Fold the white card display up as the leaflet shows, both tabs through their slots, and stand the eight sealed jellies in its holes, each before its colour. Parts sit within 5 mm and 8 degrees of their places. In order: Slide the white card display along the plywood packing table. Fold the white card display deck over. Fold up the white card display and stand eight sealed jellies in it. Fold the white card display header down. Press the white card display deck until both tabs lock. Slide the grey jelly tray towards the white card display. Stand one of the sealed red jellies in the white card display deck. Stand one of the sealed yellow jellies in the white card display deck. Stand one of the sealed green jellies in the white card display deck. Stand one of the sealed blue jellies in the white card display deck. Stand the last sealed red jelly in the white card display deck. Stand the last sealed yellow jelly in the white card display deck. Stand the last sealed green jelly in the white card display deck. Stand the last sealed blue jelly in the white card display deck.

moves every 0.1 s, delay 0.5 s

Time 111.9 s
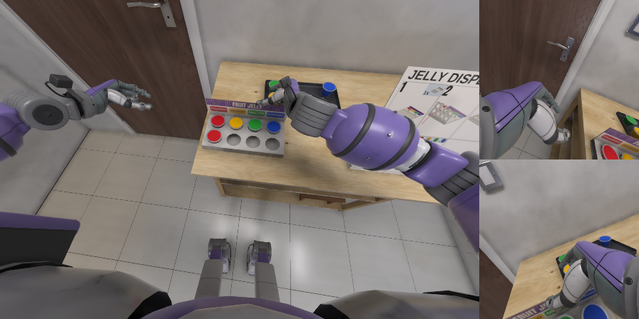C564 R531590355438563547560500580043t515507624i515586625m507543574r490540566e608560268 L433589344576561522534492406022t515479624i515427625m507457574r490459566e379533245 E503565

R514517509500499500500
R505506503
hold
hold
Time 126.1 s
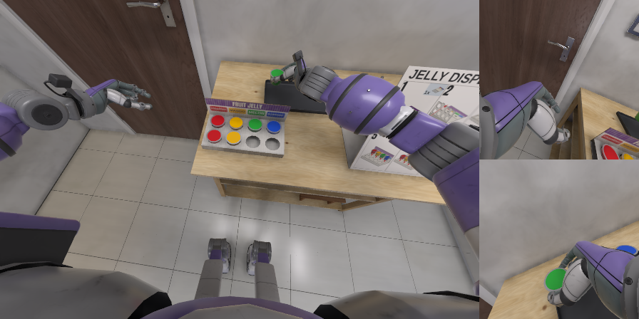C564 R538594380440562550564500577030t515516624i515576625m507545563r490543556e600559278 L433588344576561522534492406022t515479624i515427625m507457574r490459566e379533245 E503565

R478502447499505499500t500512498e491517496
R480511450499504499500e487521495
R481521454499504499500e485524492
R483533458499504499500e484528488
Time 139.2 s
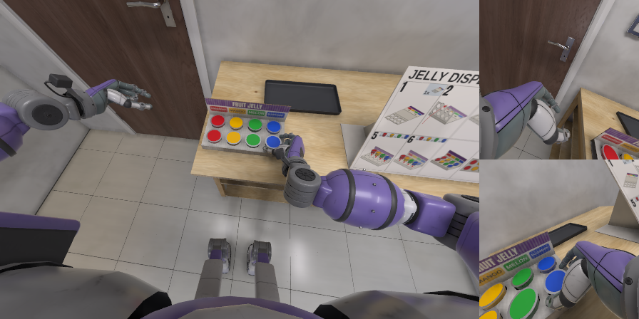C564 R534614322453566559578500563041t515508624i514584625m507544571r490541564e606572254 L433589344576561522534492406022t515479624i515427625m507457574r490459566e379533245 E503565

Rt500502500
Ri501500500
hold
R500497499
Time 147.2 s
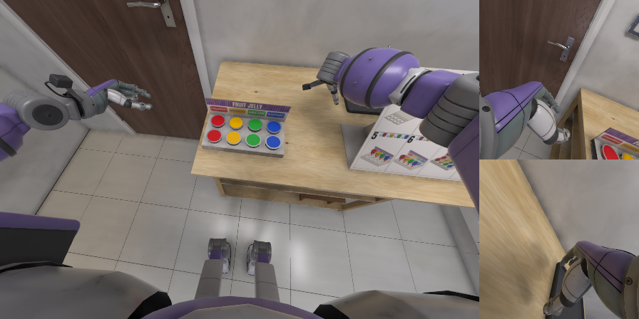C564 R597609377552585497525488596062t515494624i515598625m507544574r490540566e595543290 L434589344576561522534492406022t515479624i515427625m507457574r490459566e379533245 E503565

R488488482510508514500e517496484
R489489482510508513500
R489489481510508513500
R488489481509508514500
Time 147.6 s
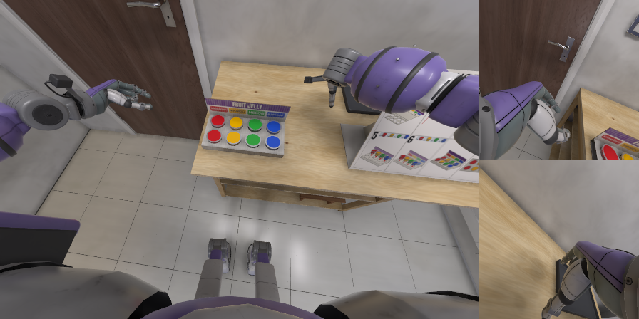C564 R592604370534594504539481590064t515493624i515600626m507544574r490540566e603542283 L434589344576561522534492406022t515479624i515427625m507457574r490459566e379533245 E503565

R488488482509508513500
R488489482509508513500
R488490482510508513500
R488490481510508514500
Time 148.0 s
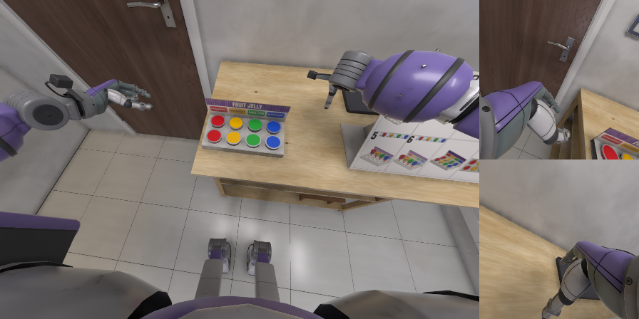C564 R586600363517597516553477581064t515493624i515599626m507544574r490540566e610541276 L433589344576561522534492406022t515479624i515427625m507457574r490459566e379533245 E503565

R488490481509508513500
R488489481509508513500
R487490482510507513500e507499489
R488490482510508513500
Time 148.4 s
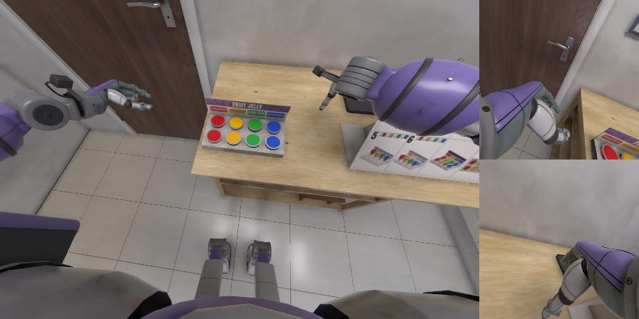C564 R580595356501596529567478571064t515493624i515599626m507544574r490540566e615542270 L434589344576561522534492406022t515479624i515427625m507457574r490459566e379533245 E503565

R487491481510508513500
R487490481510508514500
R487490482510508514500
R488490482509508513500
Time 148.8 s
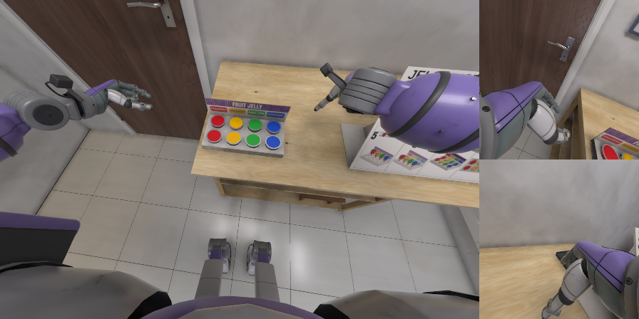C564 R575590349487590543578482560064t515493624i515599626m507544574r490540566e618542264 L433589344576561522534492406022t515479624i515427625m507457574r490459566e379533245 E503565

R487491482509507513500
R487491483509507512500
R492494489506505508500
hold
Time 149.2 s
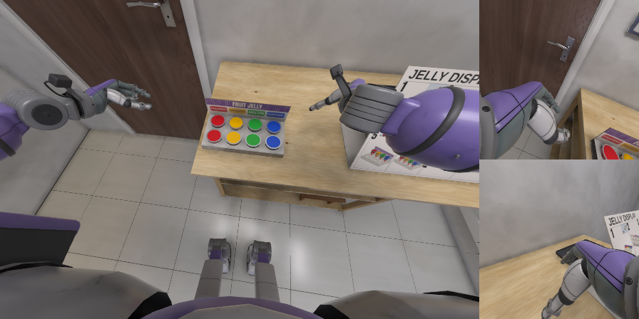C564 R569585341477579557587491548064t515493624i515599626m507544574r490540566e620544260 L433588344576561522534492406022t515479624i515427625m507457574r490459566e379533245 E503565

hold
R500501500500500500500
hold
hold
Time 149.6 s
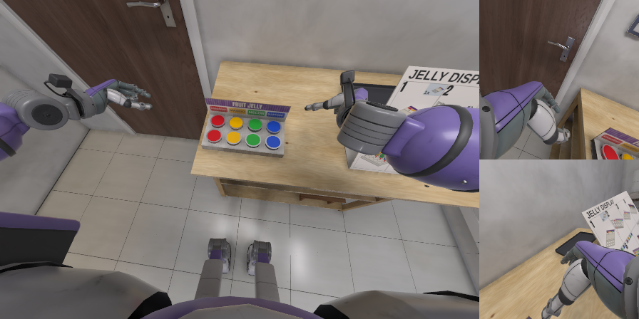C564 R564581335471567568592500539064t515493624i515599626m507544574r490540566e620546258 L433588344576561522534492406022t515479624i515427625m507457574r490459566e379533245 E503565

hold
hold
hold
hold
hold
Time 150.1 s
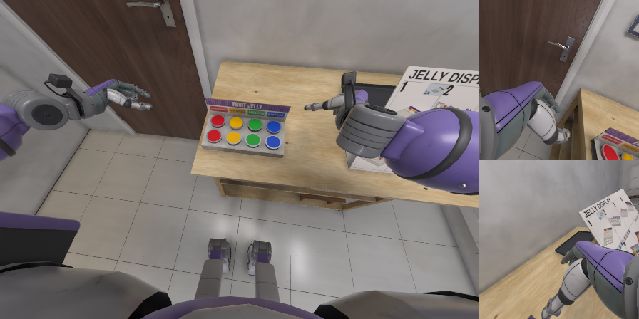C564 R564581335471567568592500539064t515493624i515599626m507544574r490540566e620546258 L433588344576561522534492406022t515479624i515427625m507457574r490459566e379533245 E503565

hold
hold
hold
hold
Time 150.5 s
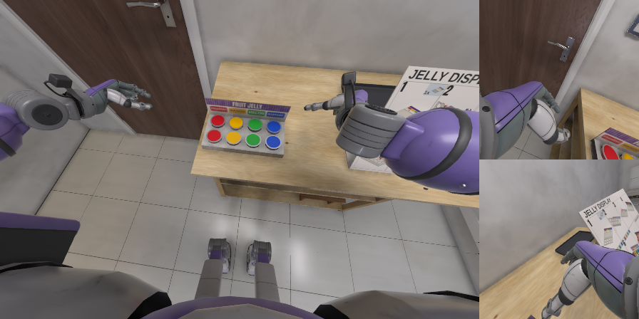C564 R564581335471567568592500539064t515493624i515599626m507544574r490540566e620546258 L433588344576561522534492406022t515479624i515427625m507457574r490459566e379533245 E503565

hold
hold
hold
hold
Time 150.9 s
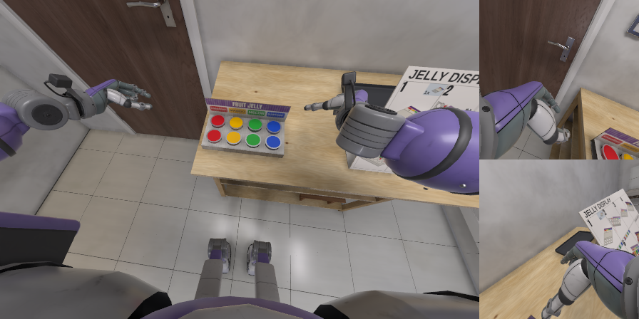C564 R564581335471567568592500539064t515493624i515599626m507544574r490540566e620546258 L433588344576561522534492406022t515479624i515427625m507457574r490459566e379533245 E503565

done
